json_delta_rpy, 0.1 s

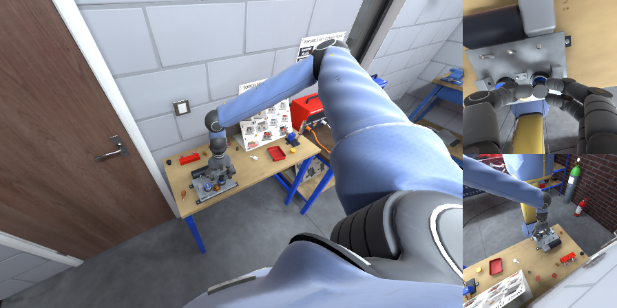R 635 -226 75, 0 0 -100, -20 -98 0, 19, tips 0 -23 158, 15 18 160, -15 20 160. Base. Camera 130 -42 816, 62 -30 -72, -44 -90 0

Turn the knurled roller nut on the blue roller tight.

{"arm": {"position": {"x": 0.5, "y": 0.6, "z": 0.1}, "rotation": {"roll": 0.1, "pitch": 0.0, "yaw": -10.5}, "grip": 0.03, "thumb": {"thumb_x": 0.0, "thumb_y": 2.2, "thumb_z": -1.0}, "index": {"index_x": 0.0, "index_y": -1.0, "index_z": 0.0}, "middle": {"middle_x": 0.0, "middle_y": -2.1, "middle_z": -0.9}}}
